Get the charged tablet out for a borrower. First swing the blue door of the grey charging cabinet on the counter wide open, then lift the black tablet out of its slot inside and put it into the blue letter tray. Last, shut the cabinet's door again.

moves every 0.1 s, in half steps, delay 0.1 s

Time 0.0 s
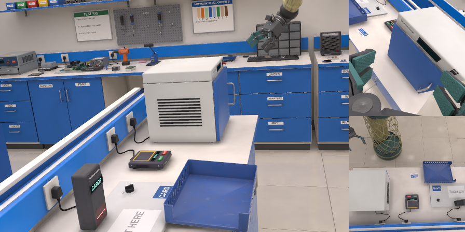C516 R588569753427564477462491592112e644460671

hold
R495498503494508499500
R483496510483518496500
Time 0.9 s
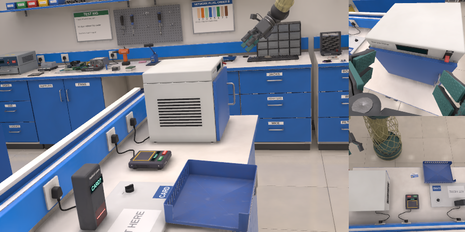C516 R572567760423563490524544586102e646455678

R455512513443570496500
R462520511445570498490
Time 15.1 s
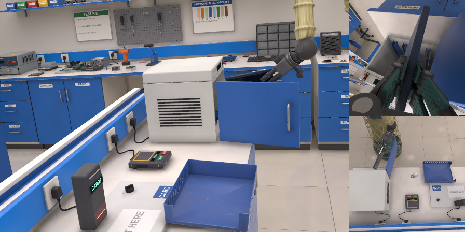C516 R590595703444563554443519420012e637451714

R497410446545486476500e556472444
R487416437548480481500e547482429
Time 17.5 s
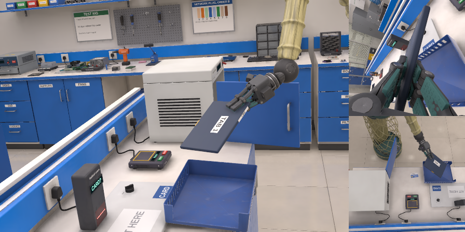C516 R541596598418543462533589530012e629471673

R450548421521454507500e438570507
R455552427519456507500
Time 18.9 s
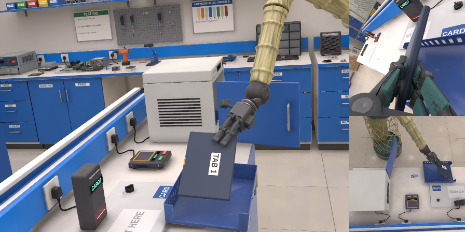C516 R527617578437548439507582556012e608498675

R488580499481498503500e439598538
R490586499480498505500e441610537
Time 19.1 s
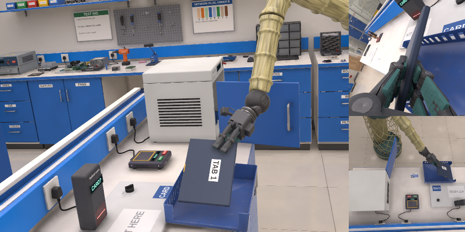C516 R526623577437545436507585553012e605503677

R494574500482498506500
R498554501484498504500
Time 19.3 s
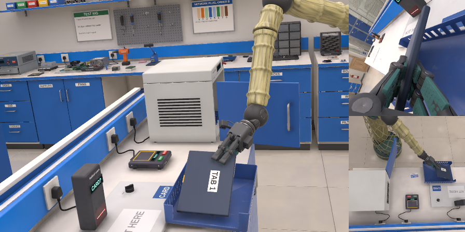C516 R524632577437539433505588547012e598515680

R500540502487498503500
R500526502493500502540
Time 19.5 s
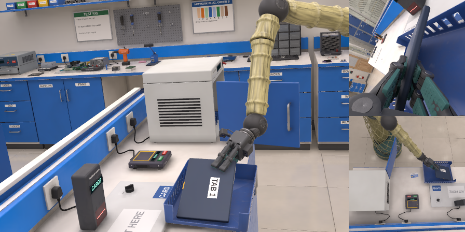C516 R524638577437535431503591542012e595523683

R502514500498500500540
R502502499500500498540
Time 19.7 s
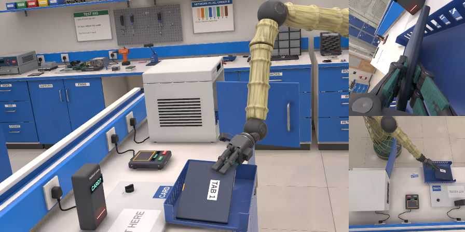C516 R523640578437533430503591540012e593528683

R502498500500500498540
R502498500500500500540
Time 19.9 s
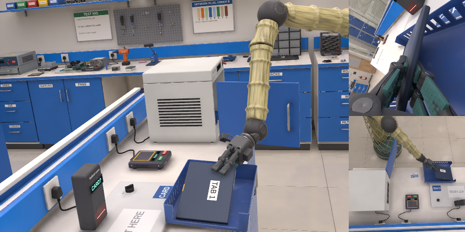C516 R524640577437533430503591540016e593528683

R500498500500500500540
R500500500500500500524
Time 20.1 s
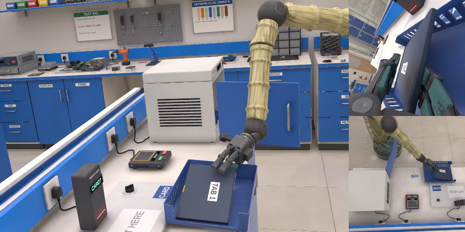C516 R524640577437533430503591540049e593528683

hold
R502498500
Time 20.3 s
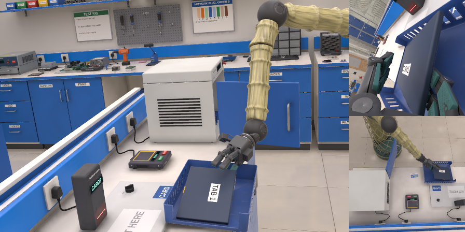C516 R523641577437533430503592540060e593528683

hold
R500506500509500498506
R498522500520500495500
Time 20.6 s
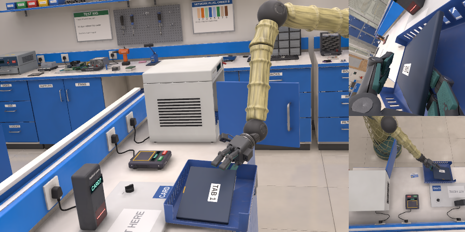C516 R523640577437533430503592540060e593528683

R498532500529502493505e526478445
R497538503535504490500e537474427
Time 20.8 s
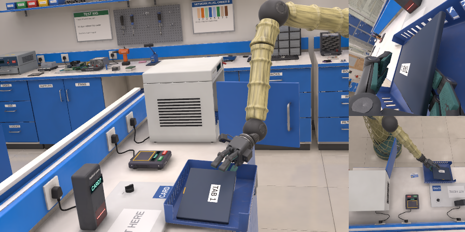C516 R523643578437539432505589546067e595527680

R499528506537504491504
R499510506537504491500
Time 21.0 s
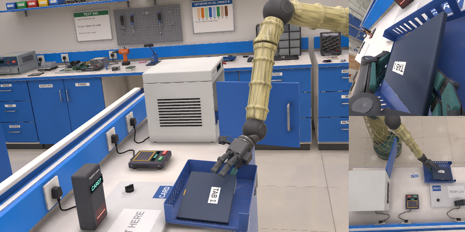C516 R523648578438549438508582557072e598525673

R502502507537504491503
R502498507535502492500
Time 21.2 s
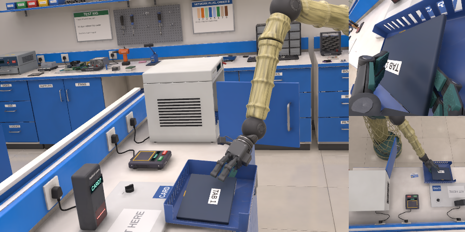C516 R523650578439559446511573567077e604521664

R501500511529502493500
R502500517522504495500
